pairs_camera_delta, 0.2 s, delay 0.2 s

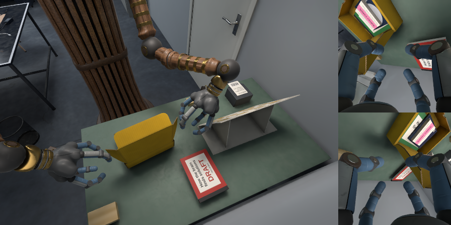R -272 204 651, 58 31 75, 76 -53 -37, 69, tips 0 -45 179, 45 0 179, 0 45 179, -45 0 179. L 91 54 749, -46 75 47, 64 -8 76, 69, tips 0 44 179, 45 0 179, 0 -44 178, -45 0 179. Base. Camera 849, -2 -58 -81

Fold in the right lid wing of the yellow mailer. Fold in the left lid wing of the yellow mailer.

R: position x=+18 y=-5 z=+2 grip=+1 thumb thumb_x=+0 thumb_y=+0 thumb_z=+0 index index_x=+0 index_y=+0 index_z=+0 middle middle_x=+0 middle_y=+0 middle_z=+0 ring ring_x=+0 ring_y=+0 ring_z=+0 | L: position x=-17 y=+5 z=-4 rotation rx=+0.0 ry=-0.1 rz=-0.2 grip=+1 thumb thumb_x=+0 thumb_y=+0 thumb_z=+0 index index_x=+1 index_y=+0 index_z=+0 middle middle_x=+0 middle_y=+0 middle_z=+0 ring ring_x=+0 ring_y=+0 ring_z=+0 | base forward=+0 left=+0 turn_left=+0.0
